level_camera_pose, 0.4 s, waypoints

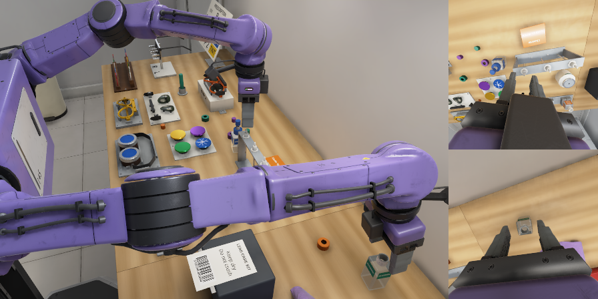R 291 526 369, 21 98 4, 18 0 -98, 57. L 53 462 722, 0 100 -1, -5 -1 -100, 31. Base. Camera 626, -1 61 79, 100 1 0
R573631342521598504518500402057 L513616431500600499495499400031 B500500500

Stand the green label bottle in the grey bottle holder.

R572642342519598503518500402057
